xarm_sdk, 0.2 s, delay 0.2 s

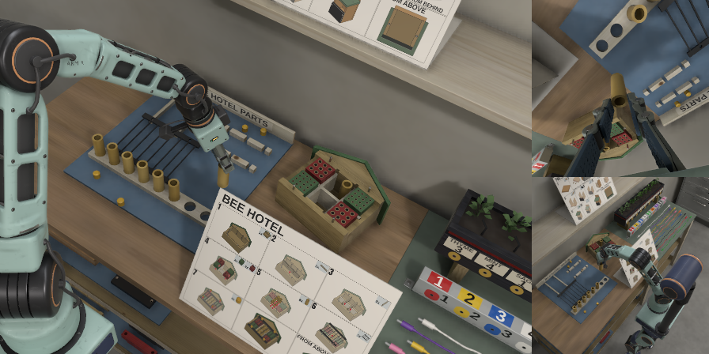R 551 -33 198, 29 -16 -94, 48 88 0, 26. Base. Camera -168 -488 1201, 57 27 -78, 53 -84 9
arm.set_servo_cartesian([550.7, -32.8, 197.9, -179.9, 19.4, 151.4])
arm.set_gripper_position(161)
base.move(0.0, 0.0, 0.0)

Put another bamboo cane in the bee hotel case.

arm.set_servo_cartesian([622.2, -108.9, 204.8, -180.1, 19.8, 151.4])
arm.set_gripper_position(125)
base.move(0.0, -0.2, 0.0)
